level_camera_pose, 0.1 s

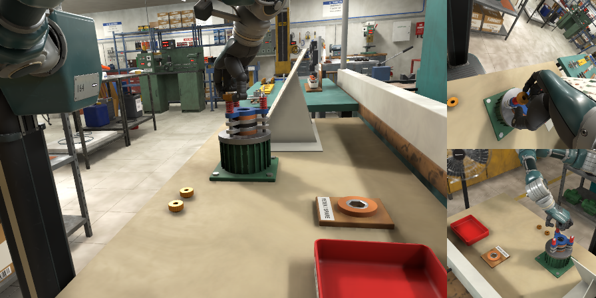R 8 97 684, -1 100 -1, -45 1 90, 21, tips 16 21 107, 17 71 108, 6 43 73, -10 41 62, -22 40 58. Base. Camera 264, -2 28 96, 100 7 0
R502524421499600499455501590021t500500500i500500500m500500500r500500500l500500500 B500500500

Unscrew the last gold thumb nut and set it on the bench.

R502524421499600500505500600021m500500501r500500502l500500501
